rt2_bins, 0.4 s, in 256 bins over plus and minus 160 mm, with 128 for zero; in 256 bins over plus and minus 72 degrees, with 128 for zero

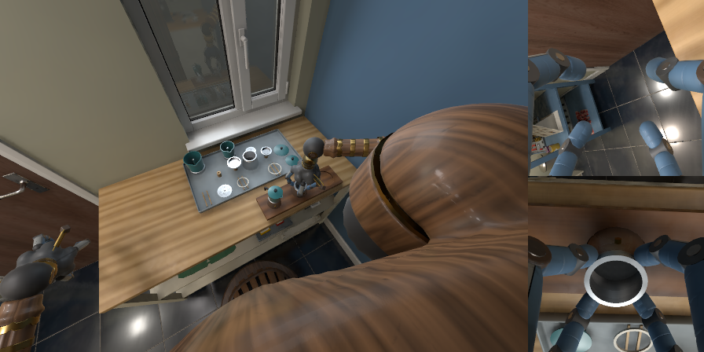R 406 -421 76, 0 0 -100, 70 72 0, 60, tips 0 -39 179, 39 0 178, -1 41 179, -41 0 178. L 561 577 154, 59 40 -70, 28 -92 -29, 90, tips 0 55 179, 54 0 179, 0 -55 179, -54 0 179. Base. Head -29 57. Camera 95 -34 859, 48 -26 -84, -48 -88 0

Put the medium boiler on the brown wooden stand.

0 128 128 127 128 128 128 168 128 112 134 148 129 135 129 149 136 107 128 136 128 128 128 128 128 128 138 128 128 128 128 128 128 128 128 128 128 128 128 128 128 128 128 128
